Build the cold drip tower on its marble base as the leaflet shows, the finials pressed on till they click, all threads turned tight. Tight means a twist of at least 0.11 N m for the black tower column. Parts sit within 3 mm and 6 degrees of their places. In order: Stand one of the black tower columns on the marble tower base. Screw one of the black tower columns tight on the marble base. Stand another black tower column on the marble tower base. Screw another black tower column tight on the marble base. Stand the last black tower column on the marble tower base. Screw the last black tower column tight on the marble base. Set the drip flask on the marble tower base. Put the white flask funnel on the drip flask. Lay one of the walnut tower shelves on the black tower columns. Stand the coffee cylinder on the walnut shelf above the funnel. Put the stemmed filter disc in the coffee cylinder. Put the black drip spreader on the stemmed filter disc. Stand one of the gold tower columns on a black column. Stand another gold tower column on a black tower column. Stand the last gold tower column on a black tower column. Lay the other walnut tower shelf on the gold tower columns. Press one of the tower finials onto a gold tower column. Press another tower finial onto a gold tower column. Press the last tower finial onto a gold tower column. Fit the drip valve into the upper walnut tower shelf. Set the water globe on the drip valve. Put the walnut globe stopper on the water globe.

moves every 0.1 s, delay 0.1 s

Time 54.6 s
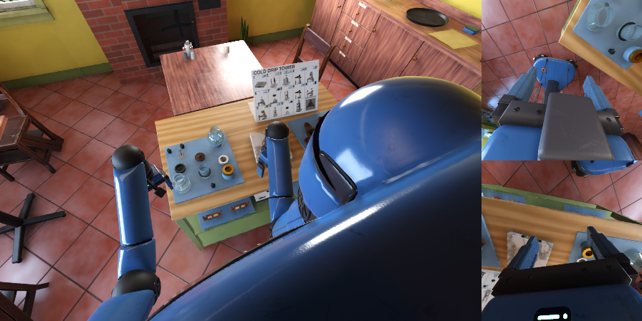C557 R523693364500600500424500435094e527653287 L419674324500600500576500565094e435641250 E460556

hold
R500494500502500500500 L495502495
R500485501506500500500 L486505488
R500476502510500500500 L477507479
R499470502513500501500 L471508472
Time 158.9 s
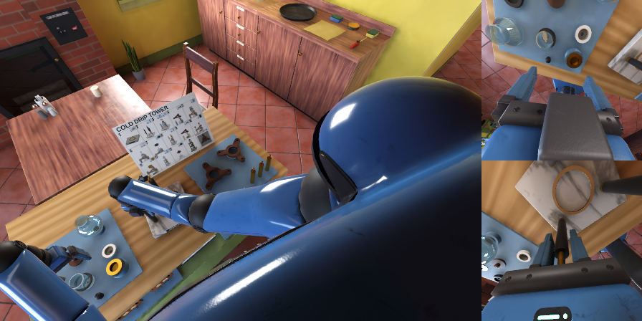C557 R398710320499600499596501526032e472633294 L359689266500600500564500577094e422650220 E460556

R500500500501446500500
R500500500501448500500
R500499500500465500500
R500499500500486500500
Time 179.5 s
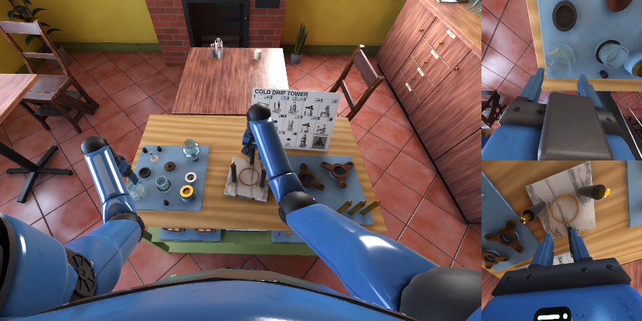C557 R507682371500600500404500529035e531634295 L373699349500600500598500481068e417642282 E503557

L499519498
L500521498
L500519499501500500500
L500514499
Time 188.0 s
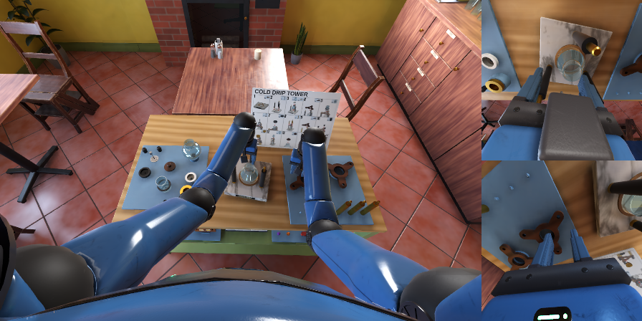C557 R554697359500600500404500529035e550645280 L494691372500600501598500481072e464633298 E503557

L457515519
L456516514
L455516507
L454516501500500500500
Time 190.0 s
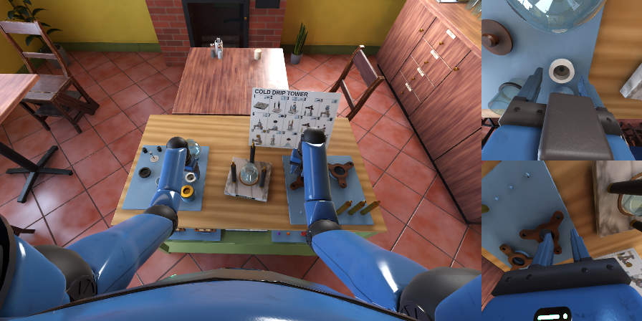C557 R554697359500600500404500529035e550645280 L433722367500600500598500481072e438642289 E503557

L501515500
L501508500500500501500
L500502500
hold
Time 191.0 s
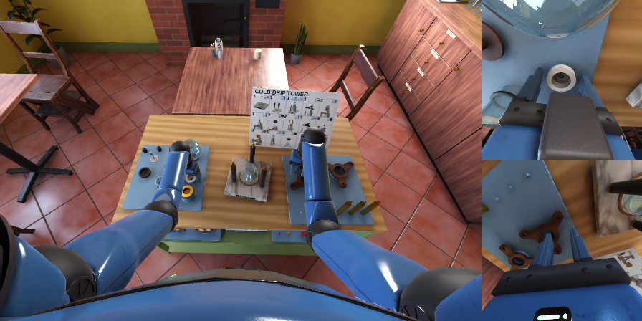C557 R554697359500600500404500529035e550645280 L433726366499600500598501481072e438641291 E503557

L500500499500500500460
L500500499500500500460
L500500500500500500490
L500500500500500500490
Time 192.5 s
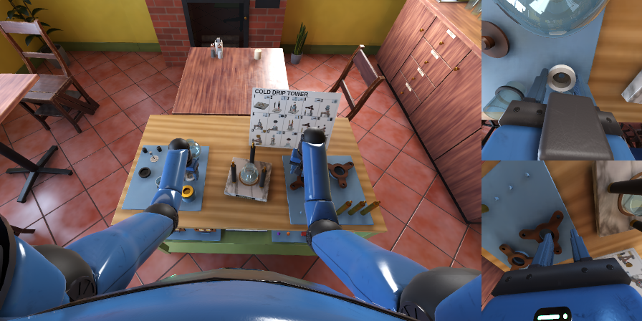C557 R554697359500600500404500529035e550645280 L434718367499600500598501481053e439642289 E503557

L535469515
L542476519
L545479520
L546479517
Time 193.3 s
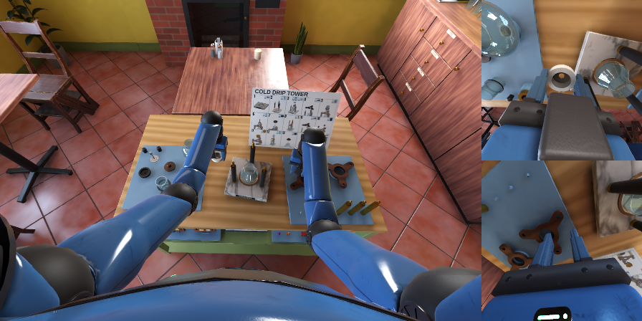C557 R554697359500600500404500529035e550645280 L472695379499600500598501481053e455632302 E503557

L544476488
L543477482
L541483479
L538492479
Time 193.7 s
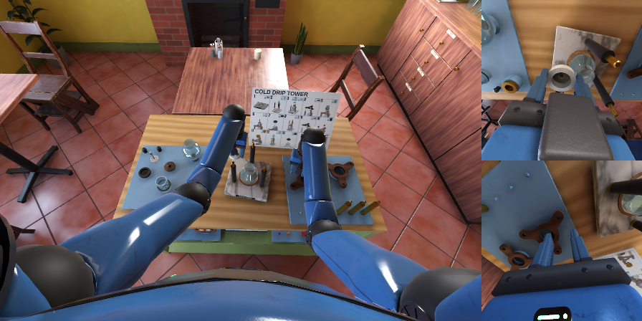C557 R554697359500600500404500529035e550645280 L491685374499600500598501481053e464633299 E503557

L529508484
L518523490
L508527495
L502523499500500499500
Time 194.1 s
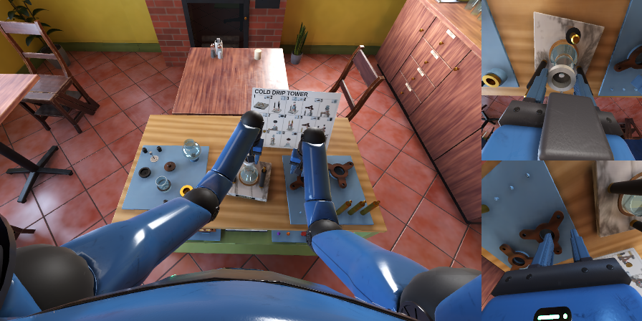C557 R554697359500600500404500529035e550645280 L502689368499600500598501481053e467633297 E503557

L500513500
L500504500
L500500499
hold
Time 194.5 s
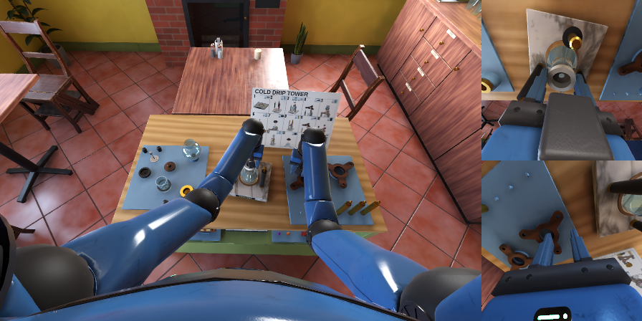C557 R554697359500600500404500529035e550645280 L503696368500600500598500481053e467633296 E503557

hold
hold
L500500500
L500501501
L500503501
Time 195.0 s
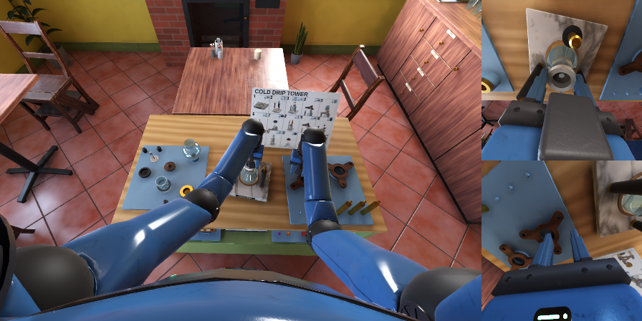C557 R554697359500600500404500529035e550645280 L503696368500600500598500481053e467633296 E503557

L500503500501500501500
L500503500
L500504500
L500504500
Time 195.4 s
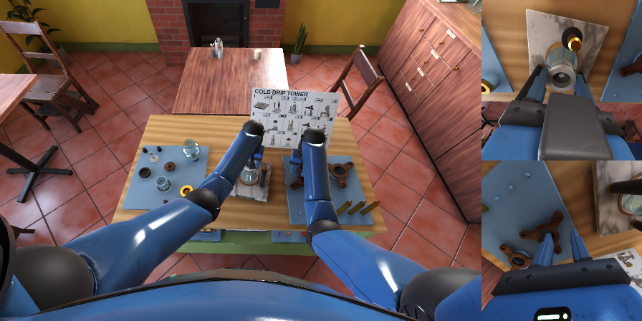C557 R554697359500600500404500529035e550645280 L503698368499600501598501481053e468633297 E503557

L500504500
L500505499
L500505499
L500503499
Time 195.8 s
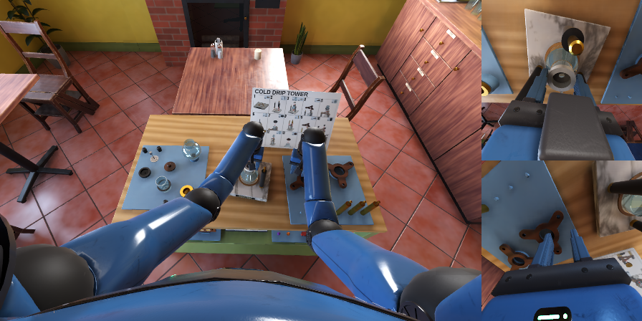C557 R554697359500600500404500529035e550645280 L503700368499600501598501481053e468633297 E503557

L500501500
hold
hold
R500500500500500500515 L500500500500500500514
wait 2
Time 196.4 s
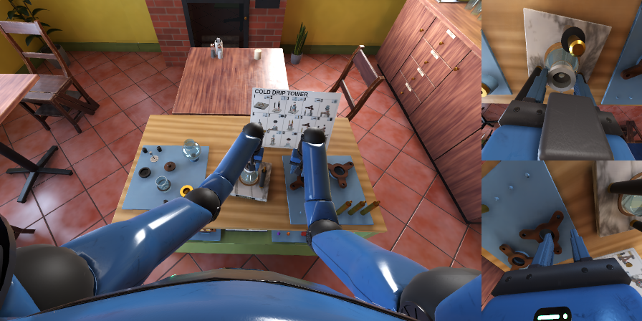C557 R554697359500600500404500529035e550645280 L503701368499600500598501481053e468633297 E503557

hold
hold
hold
R506501500501499500500 L500493500
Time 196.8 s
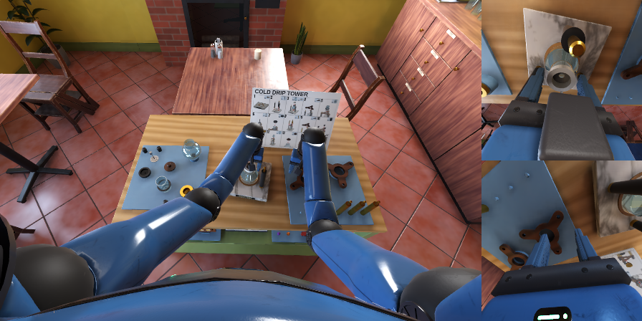C557 R554697359500600500404500529050e550645280 L503701368499600500598501481067e468633297 E503557

R516504500502498500500 L500481500
R527509501503497500500 L499468498
R537512502505495499500 L498458496
R543513502506494499500 L496455492502500499500
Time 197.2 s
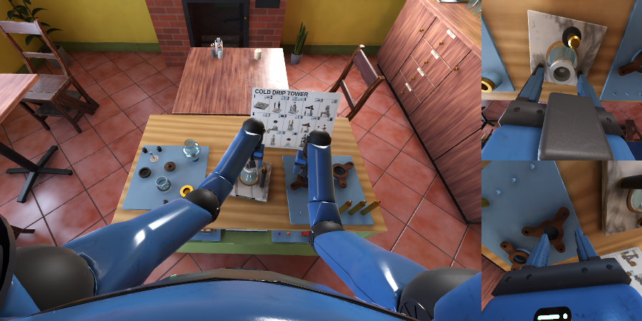C557 R563700360500600504403499525050e554646278 L503690367499600501598501481067e467634295 E503557

R545514502506494499500 L492458484504500498500
R545514502506494499500 L486470473505500497500
R544513502506493499500 L481486464507500496500
R544513502506493498500 L479501459509500495500
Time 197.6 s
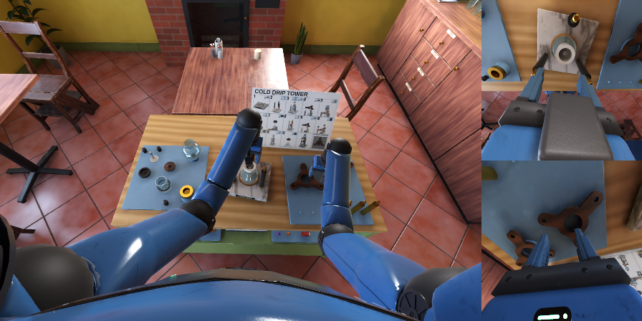C557 R580706361500599511401498517050e559646277 L499675361502600507598499481067e463640288 E503557

R545513502506494498500 L479512459509500495500
R544513502506494499500 L481523464507500496500
R543513503506494499500 L485534472506500497500
R538512502505495499500 L491538482504500498500
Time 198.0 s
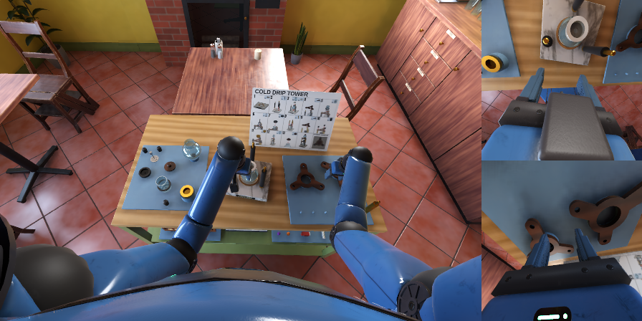C557 R603713363499598521400498505050e569643280 L490682342510597521598494480067e449652261 E503557

R530509502504496499500 L496536491
R519505502502497499500 L499526497
R508502500 L499512500
L499502500
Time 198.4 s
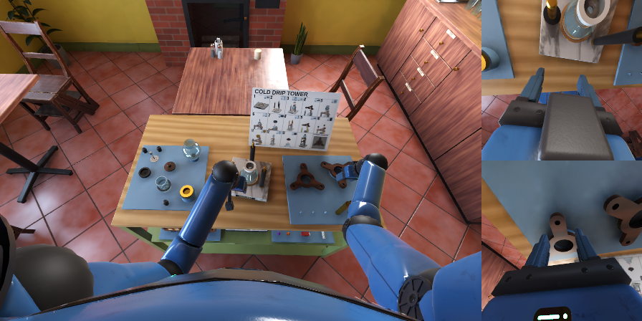C557 R614716363499597526400499499050e574640282 L488695338511597523598494480067e446653255 E503557

hold
R499499500
hold
hold
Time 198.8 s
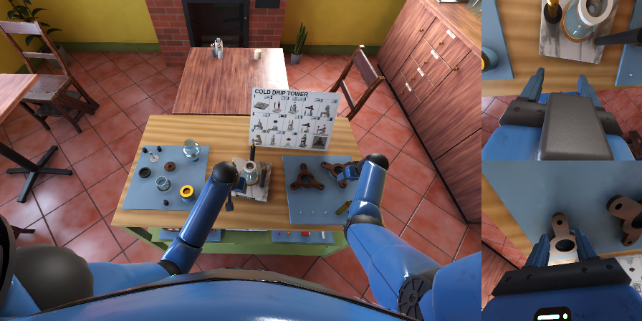C557 R614716363499597526400499499050e574640282 L488695338511597523598494480067e446653255 E503557

R500501501
hold
hold
hold
R499508499
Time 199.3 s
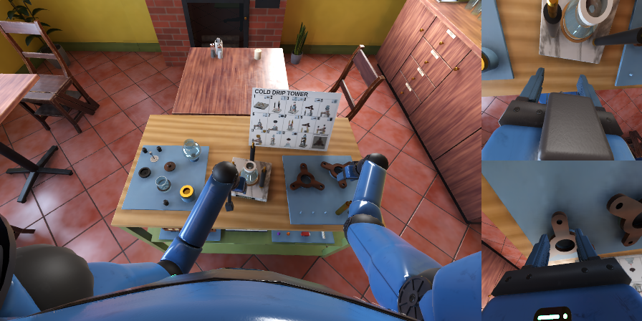C557 R614717363499597526400499499050e574640282 L488695338511597523598494480067e446653255 E503557

R499516499
R499516500
R500512500501500499500
R500506500
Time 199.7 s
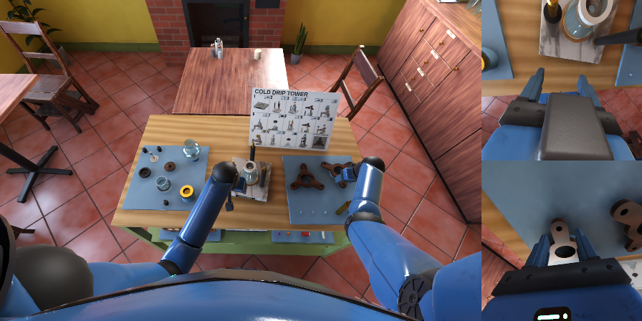C557 R613722363499597525400499499050e575639284 L488695338511597523598494480067e446653255 E503557

hold
hold
hold
hold
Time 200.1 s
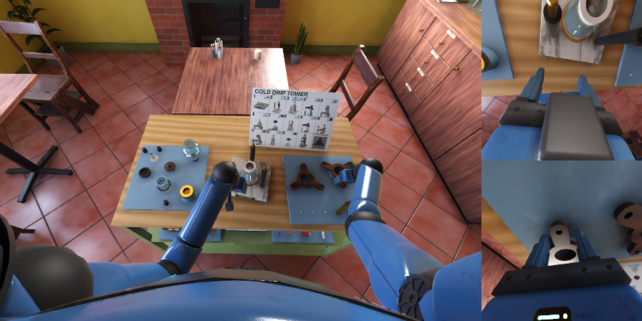C557 R613723363500596526400500499050e575639284 L488695338511597523598494480067e446653255 E503557

R500500500500501500460
R500500500500501500460
R500500500500500500460
hold
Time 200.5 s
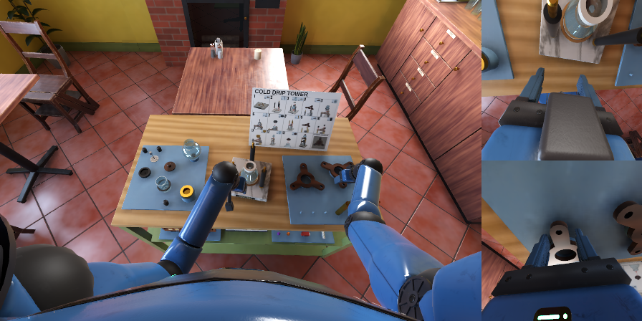C557 R613724363500596526400500500050e575639284 L488695338511597523598494480067e446653255 E503557

hold
R500500499500500500465
hold
hold
hold
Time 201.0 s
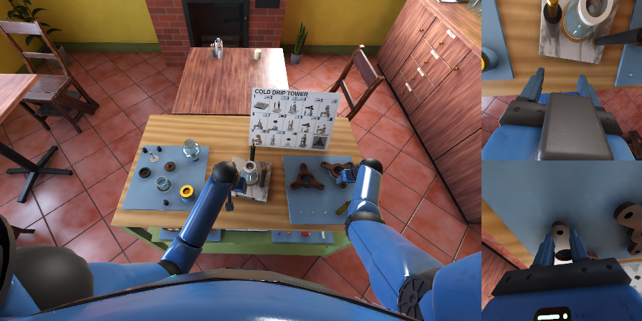C557 R613724363500596526400500500031e575639284 L488695338511597523598494480067e446653255 E503557

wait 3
R499487500 L496500492
R496473500500499500500 L492500483
R484469500500495500500 L488499476
R470471499500492500500 L485499472
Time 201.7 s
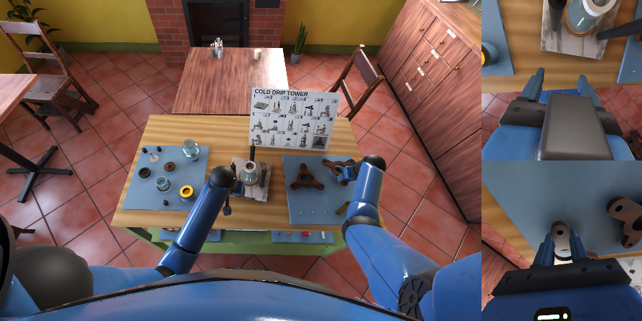C557 R612716363500596526400500498031e573641281 L486695333511597523598494480067e444654251 E503557

R459473498500490500500 L485500473
R453474498500489500500 L488500479
R452476499500488501500 L494500489
R452477499500488501500 L499500497
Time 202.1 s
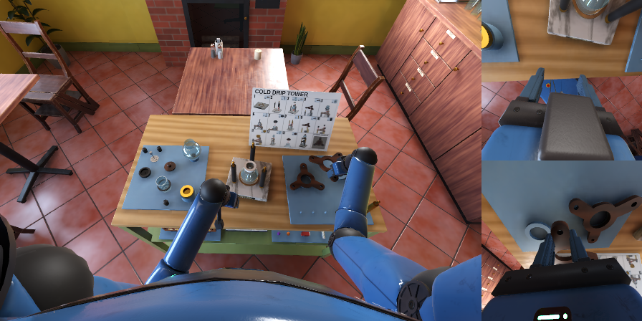C557 R594704363496596526401501483031e565646275 L480695323511597523598494480067e439654240 E503557

R452477499499488500500 L501500500
R451476499499487500500
R451475499500487501500
R451475498500488501500
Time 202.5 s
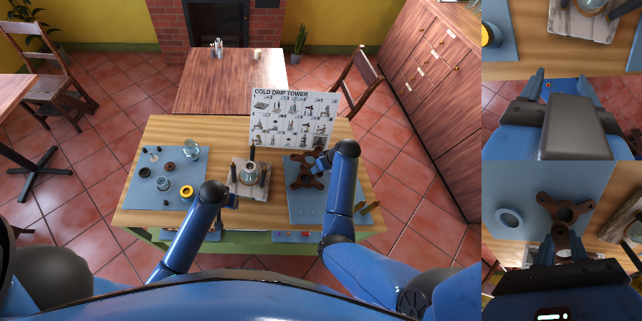C557 R572694361492597524407501465031e557648271 L480695323511597523598494480067e438654239 E503557

R451475498500488501500
R451475498500488501500
R451476499500488500500
R451476499500487500500
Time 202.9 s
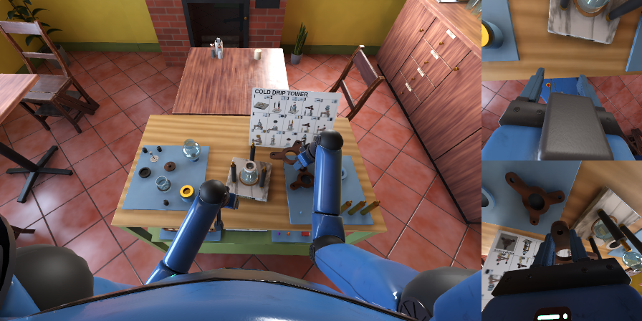C557 R548681360487597522416501446031e551649271 L480695323511597523598494480067e438654239 E503557

R451475498500487501500
R452475498500488501500
R453476499500488501500
R454480499500489501500
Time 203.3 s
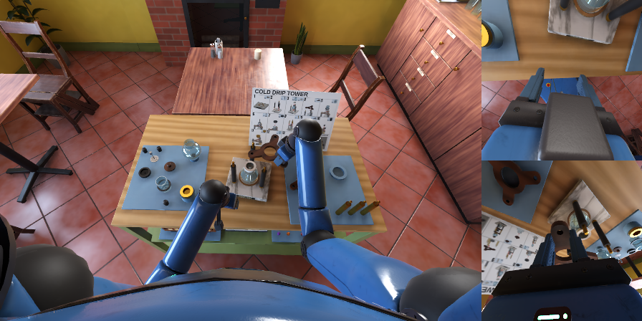C557 R529672359483597520426501433031e546647274 L480695323511597523598494480067e438654239 E503557

R462492499500491500500
R472505498500493500500
R485515499500496501500
R495519499500498501500
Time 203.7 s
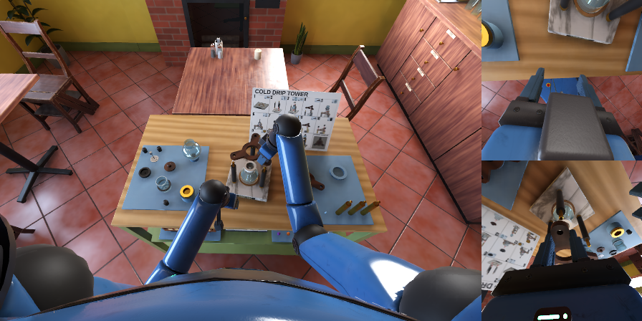C557 R514672359481597517435500424031e541646277 L480695323511597523598494480067e439654239 E503557

R499513499
hold
R500500500
hold
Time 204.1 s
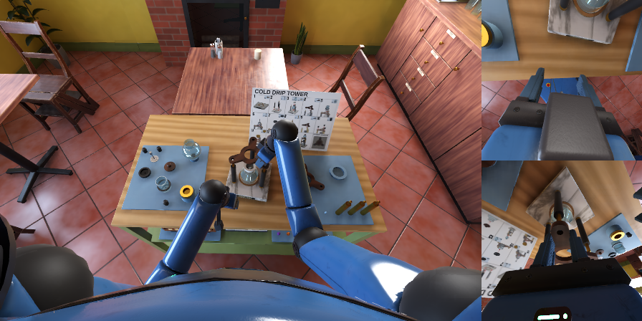C557 R513675358480597517436500423031e541647276 L480695323511597523598494480067e438654239 E503557

hold
R501501500
R501503500
R501504500
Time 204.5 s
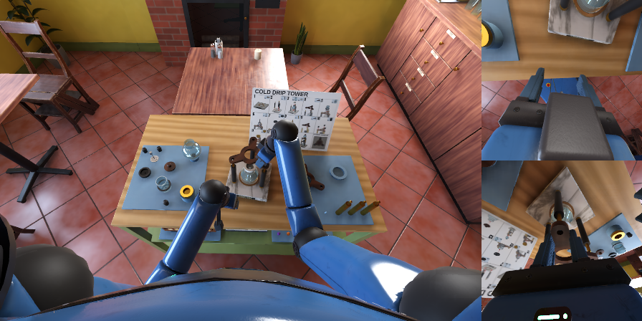C557 R514676359480597517436500423031e541647275 L480695323511597523598494480067e438654239 E503557

R500504500
R500504500501501500500
R500504499
R500504499500500500500
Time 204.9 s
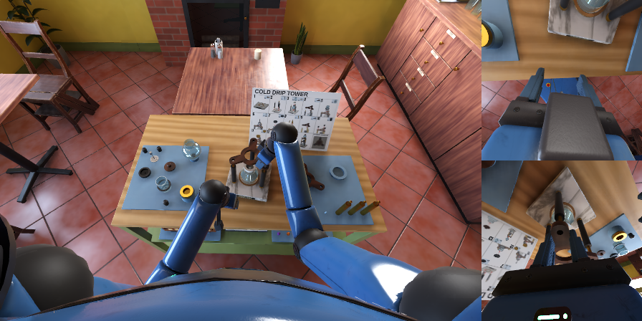C557 R514678358480596517435501424031e541647274 L480695323511597523598494480067e438654239 E503557

R500504500
R500505500
R500505500
R500504500
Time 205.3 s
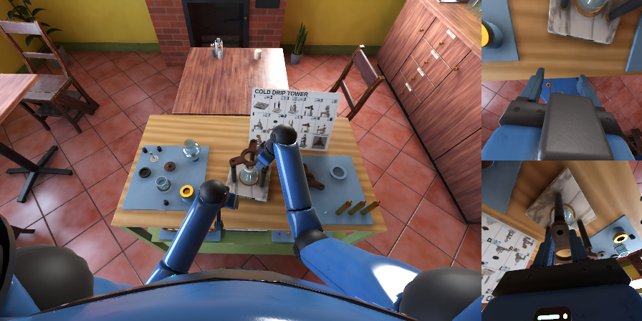C557 R514680359480597517435500424031e541647274 L480695323511597523598494480067e438654239 E503557

R500504500
R500504500
R500505500
R500505499
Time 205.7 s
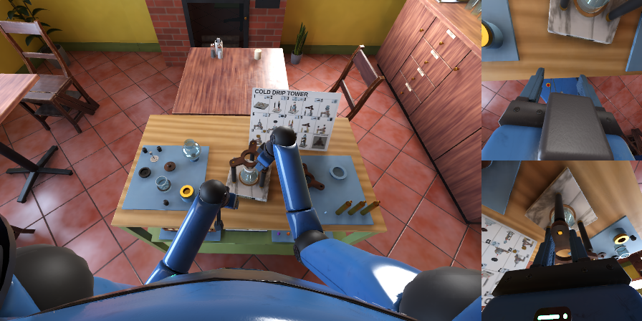C557 R514682359480597517435500424031e542647274 L480695323511597523598494480067e438654239 E503557

R500505499
R500504500
R500504500
R500504500
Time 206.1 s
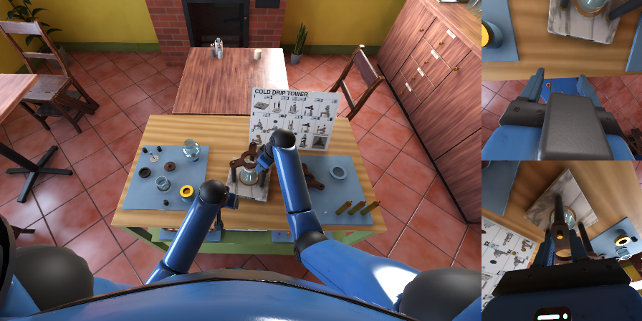C557 R514684359480597517435500424031e542648273 L480695323511597523598494480067e438654239 E503557

R500504500
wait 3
R500500500500500500514
hold
hold
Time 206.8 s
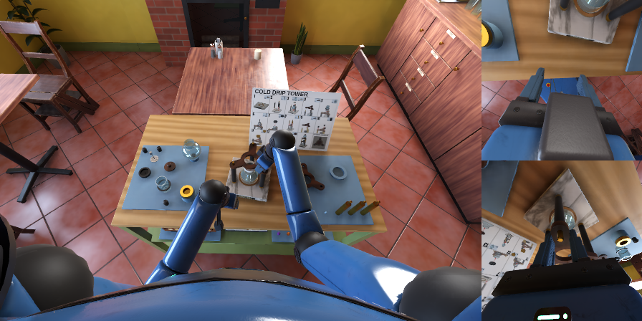C557 R514686359480597517435500424031e542648273 L480695323511597523598494480067e438654239 E503557

hold
hold
hold
R500494499
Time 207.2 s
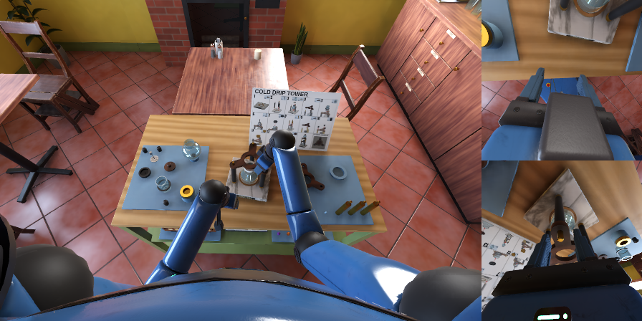C557 R514686359480597517435500424045e542648273 L480695323511597523598494480067e438654239 E503557

R500484499
R501475500
R503469501501500500500
R510468503504500500500
